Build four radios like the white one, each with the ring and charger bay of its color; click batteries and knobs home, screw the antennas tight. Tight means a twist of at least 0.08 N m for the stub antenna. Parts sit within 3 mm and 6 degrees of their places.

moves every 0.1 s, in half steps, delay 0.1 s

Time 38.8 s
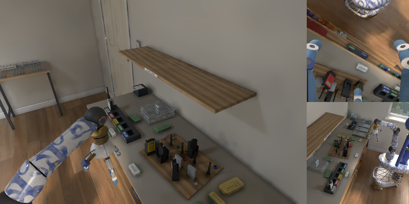C531 R448657382500600500444500583142t500418647i571541647m429541647e403622321

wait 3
Re498492497
Re496486495
Re494480495
R500502500e494480495
Re494476495
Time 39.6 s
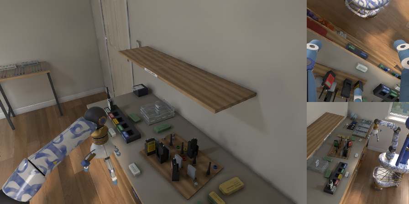C531 R448657382500600500444500583142t500418647i571541647m429541647e403620320

Re495472494
Re494468492
Re493466493
Re493464493
Re494462495
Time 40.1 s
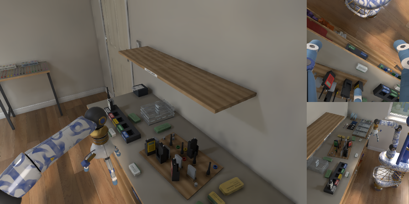C531 R448657382500600500444500583142t500418647i571541647m429541647e401613319

Re495460494
Re496458495
Re495456496
Re495456496
Re498456497
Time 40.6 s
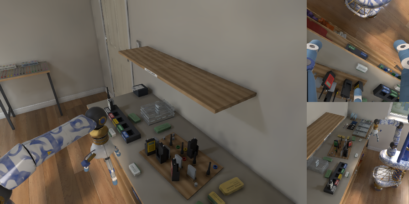C531 R448657383500600500444500583142t500418647i571541647m429541647e400602318

Re499456498
Re499456498
Re500456500
Re500456500
Re501456502
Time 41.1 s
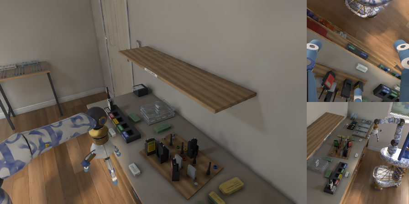C531 R448657383500600500444500583142t500418647i571541647m429541647e400590317

Re502456503
Re502456503
Re505456504
Re505456504
Re506456505
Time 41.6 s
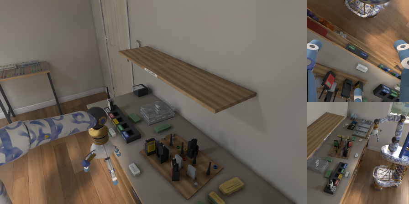C531 R448657383500600500444500583142t500418647i571541647m429541647e401579318

Re506458508
Re506462508
R499498498e506468505
Re505472504
Re505478504
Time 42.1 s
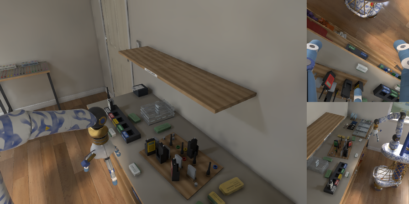C531 R447657383500600500444500583142t500418647i571541647m429541647e403568320

Re504482505
hold
Re502488503
hold
hold
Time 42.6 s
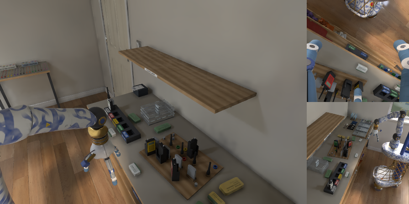C531 R447657382500600500444500583142t500418647i571541647m429541647e404564321

hold
hold
hold
B502503500
B506509499
B512516499
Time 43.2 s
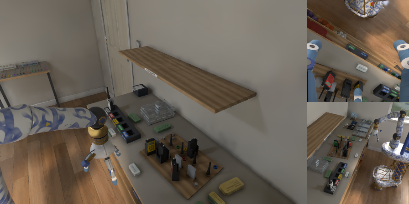C531 R447657383500600500444500583142t500418647i571541647m429541647e404564322

B517524498
B522531498
B527537498
B531543497
B535548497
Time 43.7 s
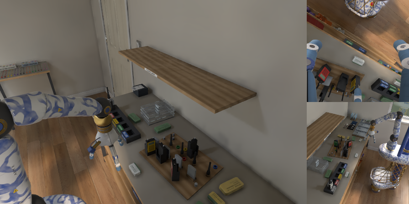C531 R449657402500600500444500583142t500418647i571541647m429541647e404564338

B538552496
B540555496
B541557496
B542558496
B542559496
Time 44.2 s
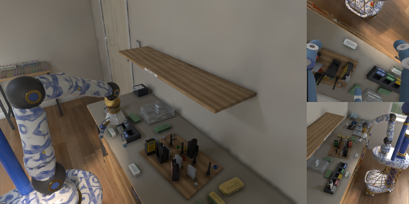C531 R451657436500600500446500584142t500418647i571541647m429541647e406564372

B542558496
B541556497
B539553497
B536549497
B532545497
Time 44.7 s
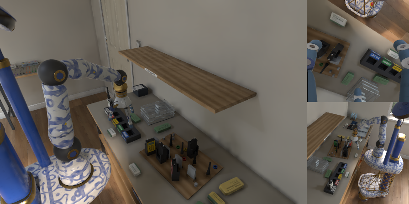C531 R454657471500600500447500585142t500418647i571541647m429541647e408564408

B528540497
R500498497 B524534497
B519526498
B514519499
B509512499
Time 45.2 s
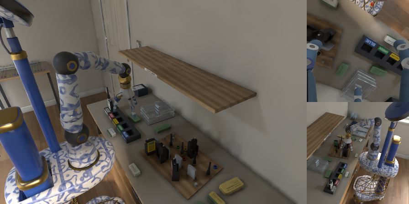C531 R456657493500600500447500585142t500418647i571541647m429541647e410564432

hold
hold
hold
hold
R501498502
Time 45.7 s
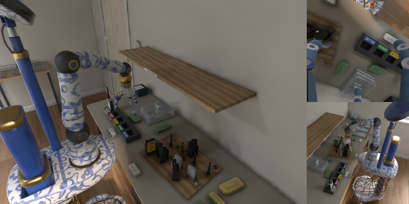C531 R457657495500600500448500585142t500418647i571541647m429541647e410564436

R502484496t500506500i495497500m505497500
R507470492500502500500t500512500i490494500m510494500
R513470484500504500500t500511500i490494500m510494500
R520478477500504500500t500509499i491495499m509495499
R526486469500506500500t500506500i491495500m509495500
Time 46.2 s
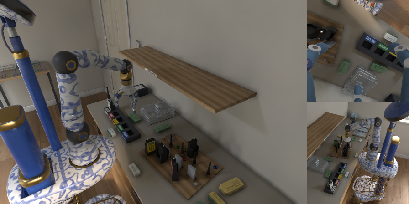C531 R459652493500600500449500586124t500430647i561535647m439535647e409563434

R529494466500506500500t500505500i490495500m510495500
R533502464500508500500t500506500i490494500m510494500
R536506461500508500500t500507500i490494500m510494500
R536510458499508498500t500508500i490494500m510494500
R536512456497508500500t500508500i490494500m510494500
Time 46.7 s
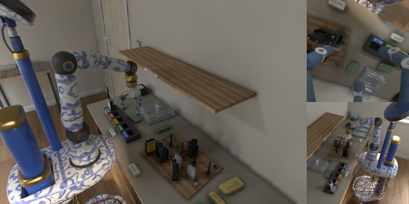C531 R467651483500600501455499589096t500439647i547527647m453527647e409563433

R536514456498508501500t500508500i490494500m510494500
R539516456500510500500t500508500i490494500m510494500
R539518456499510498500t500509500i489494500m511494500
R538518454499508498500t500510500i489494500m511494500
R538518454500508500500t500512500i495497500m505497500
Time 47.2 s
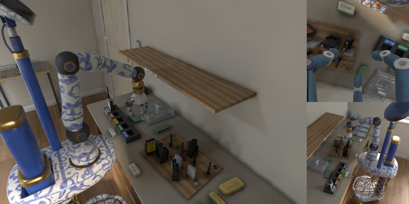C531 R477655472500600500462500592065t500452647i532518647m468518647e412563433

R538518454500510500500t500512500i495497500m505497500
R541518455499510498500t500512500
R541520455499508498500t500505499i492495498m508495498
R539520453499508498500t500518494i475485488m525485488
R539520453499510498500t500504500i501500500m499500500
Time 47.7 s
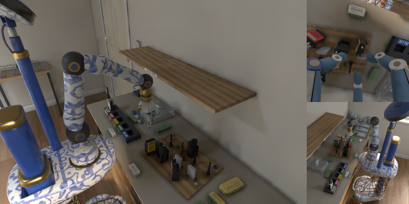C531 R487661460499600500469500595041t500468646i523513646m477513646e417564435

R538518454500510500500t500512497i491495496m509495496
R539518456500510500500t500495503i513508505m487508505
R541520455499510498500
R539520456499508498500t500493502
R538520454499508498500
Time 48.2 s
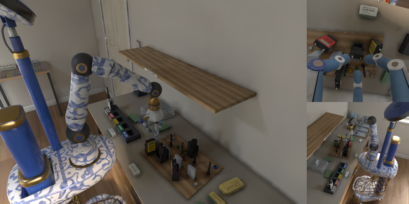C531 R498666448500600500478500598037t500473646i522513646m478513646e426566436

R538520454499508498500
R539520456500510500500
R539522456500510500500
R538522454499508498500
R538522457500508497500
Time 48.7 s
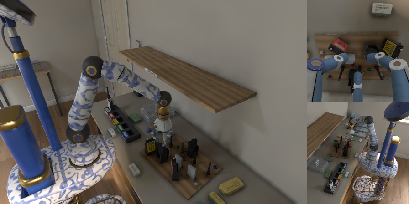C531 R508671436499600500486500599042t500471646i525514646m475514646e436570437

R534522460502508499500
R534524460500508500500
R533526461499508498500
R531528462499508498500
R528530468499506498500
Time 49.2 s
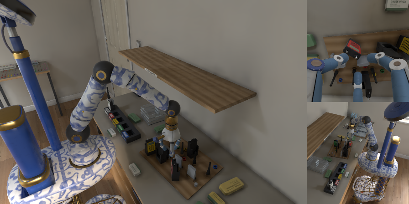C531 R517678426500600500493500600042t500471646i525514646m475514646e446574435

R524534473500506500500
R515534480
R508532488499502498500
R503520495
hold
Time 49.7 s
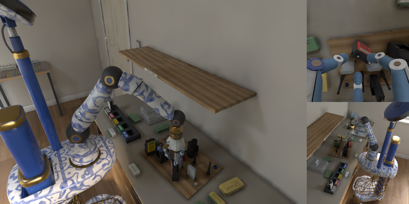C531 R522686420500600500497500600042t500471646i525514646m475514646e455580434

hold
hold
R500512503
R501528504500502500500
R500542503
R500550500
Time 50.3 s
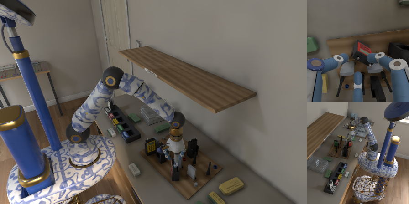C531 R522689421500600500497500600042t500471646i525514646m475514646e456581434

R500544500
R498532501
R498516501
R500506500
hold
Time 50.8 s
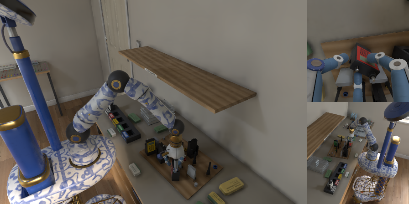C531 R522699421500600500498500600042t500471646i525514646m475514646e461585434

hold
Rt500502500i498499500m502499500
Rt500504500i496498500m504498500
Rt500504500
Rt500504500i496498500m504498500
Rt500504500i496498500m504498500
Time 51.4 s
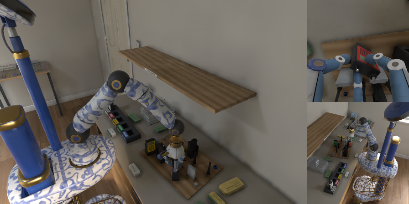C531 R522699421500600500498500600035t500474646i522513646m478513646e461585434

Rt500504500i497498500m503498500
Rt500504500i496498500m504498500
Rt500504500i496498500m499500500
Rt500504500i501500500m499500500
Rt500504500
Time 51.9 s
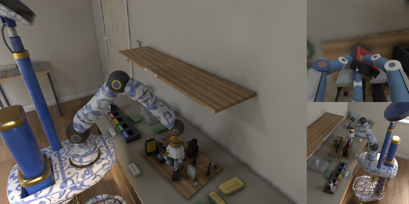C531 R522699421500600500498500600026t500480646i518511647m480511647e461585434

Rt500501500i498499499m502499499
Rt500509495i485492493m514492493
Rt500516491i476486486m524487487
Rt500514493i480489489m520489489
R500496500t500515492i478488487m523488487
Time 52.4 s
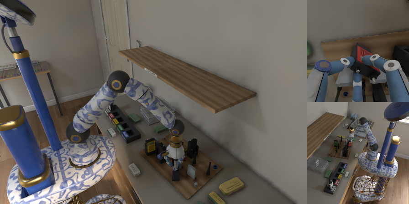C531 R522699421500600500498500600020t500484645i516509646m482509646e461585434

R500480500e492492506
R498462501t500516492i477488486e482484507
R488446507500494500500i476488485m524488486e469476507
R476438512498488504500t500517490i474487483m525487484
R456436525497478505500t500518489i472485480m528486481
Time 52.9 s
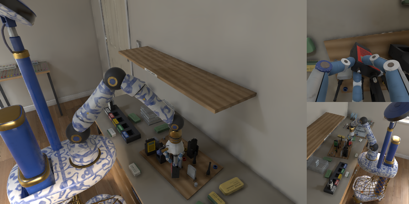C531 R520691421500600499495501600019t500486645i516508645m482509645e457582435

R437442540493468508500t500520488i470484478m530485479
R422450552493460511500
R414456559494456512500t500519489
R410466564496456511500
R411472568496460511500
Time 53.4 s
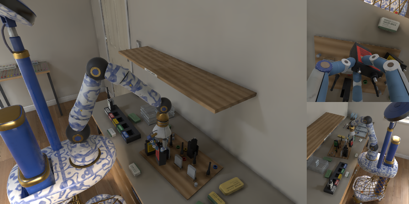C531 R502677433494600493463504593018t500487644i516508645m482508645e440571437

R415478576499464511500
R418482580500470510500
R422488585501476507500
R427490589502482506500t500518489i469485478m531486479
R431492593504488505500
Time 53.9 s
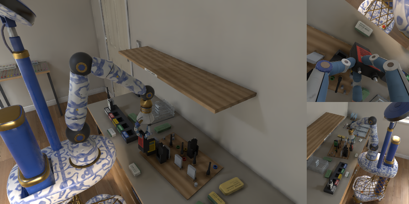C531 R481673453491599489439503579018t500487644i516508645m482508645e424566437

R434494594504494502500
R436494597
R439496600504500499500
R440496601506502498500
R442498600506504498500
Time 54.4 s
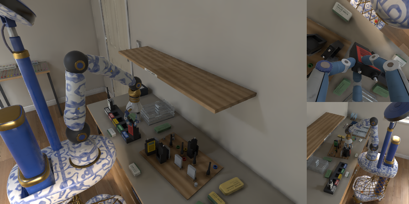C531 R464671478492599491436501577018t500487644i516508645m482509645e418565439

R443498602506506501500t500518490i468486478
R444498603507506499500
R444498603506506498500
R443500602506504498500
R444500603504504499500
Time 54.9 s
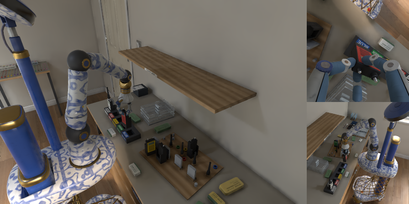C531 R449671504494600495439500579018t500487644i516508645m482509645e418566446

R444500603504506499500
R444502603506506498500
R444504603506504498500
R446506602507504499500t500517490i468486477m532487478
R446508602507506499500
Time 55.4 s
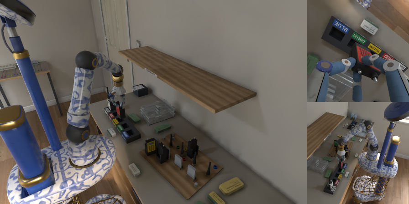C531 R435671531496600498442499582018t500487644i516508645m482509645e420571460

R446512602506506498500
R446518599506504498500
R448526595504504499500
R455534587506504501500e484548569
R465546569
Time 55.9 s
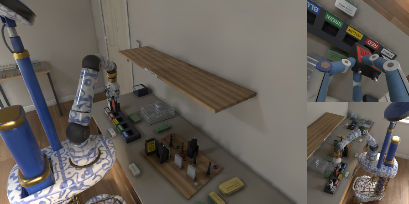C531 R421676556497600501446497584018t500487644i516508645m482509645e419581479

R476552547504502499500
R487550526
R494540512t500516491i467487476
R498522504
R500508500
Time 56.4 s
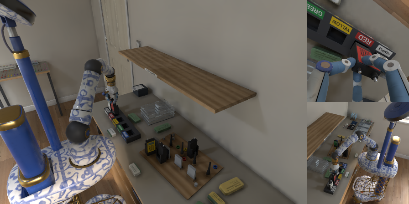C531 R416688565498600503447496585018t500487644i516508645m482509645e417590490

hold
hold
R502498499
R503502498503500500500
R503506495504500502500t500515492m533487478
R503508495505500503500
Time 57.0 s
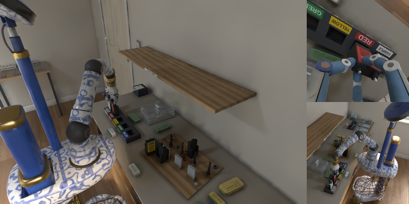C531 R417689565497600504447495584018t500487644i516508645m482509645e417590490

R503508495505500503500
R503508498
R502508499
R500510500
R500510500i466487475m533487477
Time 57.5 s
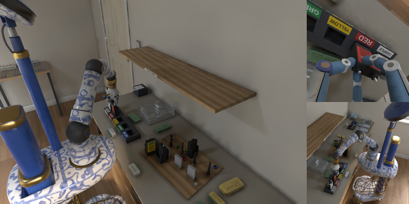C531 R417691564496600507447492584018t500487644i516508645m482509645e419590489

R500510500
R500510500
R500510500
R502510499
R500510500
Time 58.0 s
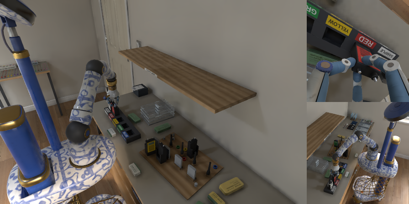C531 R417694564496600507447492584018t500487644i516508645m482509645e419591490

R500510500
R500510500
R502510499
R500510500
R500508500t500514492i466487474m534487476
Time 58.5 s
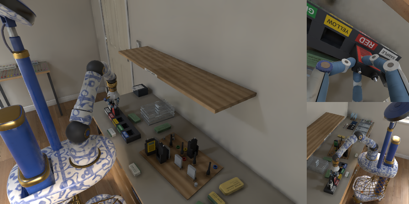C531 R417697565496600507447492584018t500487644i516508645m482509645e419592491

hold
hold
R500498500
Rt500513493i466487475
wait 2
R500502500t500509495i475489484m525489485
R500502500500502500500t500503499i492497497m508497497
R500502497t500499500i500501500m500501500
R500502497500500500500t500499500i501501500m499501500
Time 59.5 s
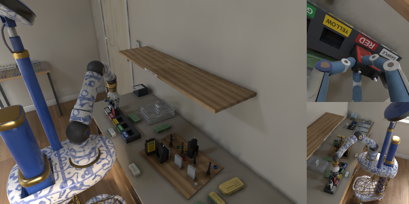C531 R417698565496600507447492585019t500486644i516508645m482509645e419592491

Rt500498500i501501500m499501500
R500500500t500497500i501501500m499501500
R500486500t500498500
R500470500
R502456499
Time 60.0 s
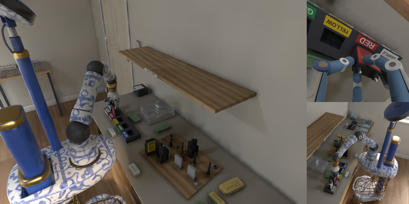C531 R417697564496600507447492585025t500483644i519510646m479510646e419592491

R503448498t500498500
R513448490500504500500t500496501i501501500
R525454480499508498500t500495502
R547462463498514497500t500496502i502502501m500501501
R566470448498522497500t500497501
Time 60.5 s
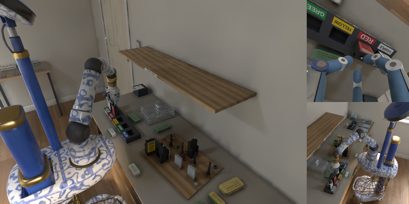C531 R420685562496600507450492586028t500480645i519510646m479511646e419586485

R578476438498528497500
R584482433498530497500
R588490430499530496500t500499500
R588494430499528496500
R586494431499528496500
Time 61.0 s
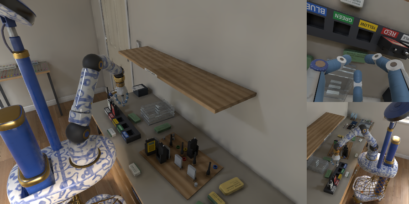C531 R440680546501600507471494596031t500477646i520512647m479512647e422578473

R586496431499530496500
R588498430501530494500
R588498430501530494500
R588498430501530494500
R588500430502530493500
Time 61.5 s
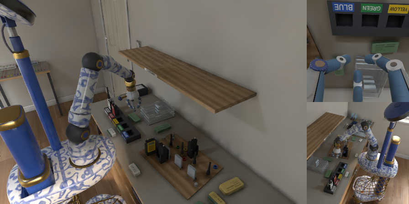C531 R463679528506600507497494600032t500476646i520512647m479512647e426574464

R588500430503530495500
R586498431503530495500
R585500430504530492500
R585500430504528492500
R586500431507528492500
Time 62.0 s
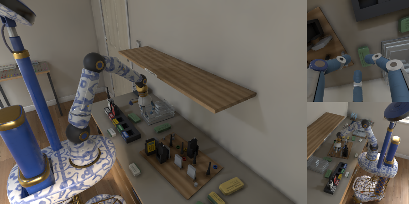C531 R486679510513599507524490597032t500476646i520512647m479512647e430572457

R588500430507530492500
R588500430507530492500
R588500430508530491500
R586502429510530490500
R586502429510528490500
